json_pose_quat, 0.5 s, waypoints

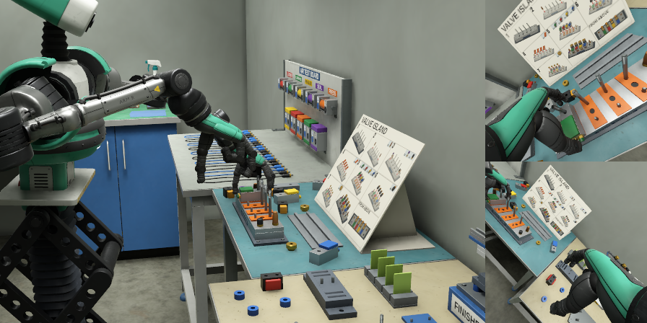R 406 -304 253, 1 -1 -100, 94 35 0, 84, tips 15 -3 124, 24 96 125, 7 96 125, -10 40 66, -21 39 59. L 504 161 74, -3 -1 -100, -99 -10 3, 82, tips 15 2 124, 24 -95 125, 7 -95 125, -10 -40 65, -21 -39 59. Base. Camera 361 -1492 582, 7 97 -25, 100 -8 -2
{"right": {"position": [0.406, -0.304, 0.253], "rotation": [0.005, 0.572, 0.820, 0.000], "gripper": 0.084, "thumb": [0.015, -0.003, 0.124], "index": [0.024, 0.096, 0.125], "middle": [0.007, 0.096, 0.125], "ring": [-0.010, 0.040, 0.066], "little": [-0.021, 0.039, 0.059]}, "left": {"position": [0.504, 0.161, 0.074], "rotation": [0.015, 0.741, -0.671, -0.009], "gripper": 0.082, "thumb": [0.015, 0.002, 0.124], "index": [0.024, -0.095, 0.125], "middle": [0.007, -0.095, 0.125], "ring": [-0.010, -0.040, 0.065], "little": [-0.021, -0.039, 0.059]}, "base": [0.000, 0.000, 0.000]}

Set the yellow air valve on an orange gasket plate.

{"right": {"thumb": [0.016, -0.002, 0.124], "ring": [-0.010, 0.040, 0.065], "little": [-0.022, 0.040, 0.059]}, "left": {"position": [0.428, 0.270, 0.222], "rotation": [0.000, 0.609, -0.793, -0.004], "middle": [0.007, -0.096, 0.125]}}
